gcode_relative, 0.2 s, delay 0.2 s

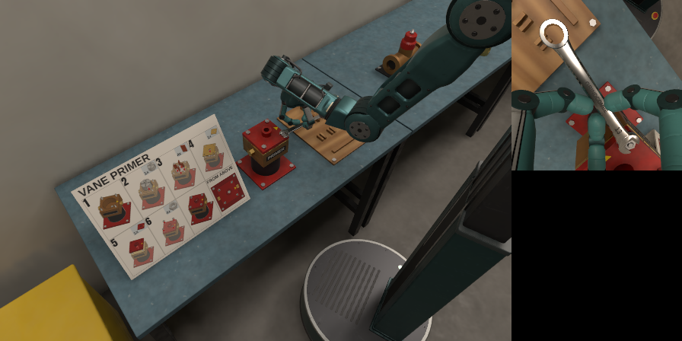R 413 -86 156, -25 -1 -97, 3 100 -2, 14, tips 0 -13 135, 15 9 137, -12 7 135. Base. Camera 96 670 950, 34 -52 -78, -85 -53 -2

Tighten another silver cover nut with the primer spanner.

G91 G1 X-1.2 Y-5.1 Z0.8 A0.0 B0.0 C0.0 S0.4
